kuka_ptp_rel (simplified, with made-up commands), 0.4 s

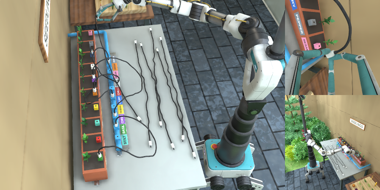R joints 57 55 -35 67 69 -48 27, 834 -581 1035, 83 10 -55, 51 -54 67, 12, tips 0 -13 198, -9 6 192, -13 3 198. Torso joints 360. Base. Camera 569 1016 2294, 0 -62 -78, -100 0 0

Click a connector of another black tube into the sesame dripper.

PTP_REL {A1 -3.37, A2 -6.25, A3 3.99, A4 -6.03, A5 -3.32, A6 12.39, A7 9.53}
GRIP(45.0)
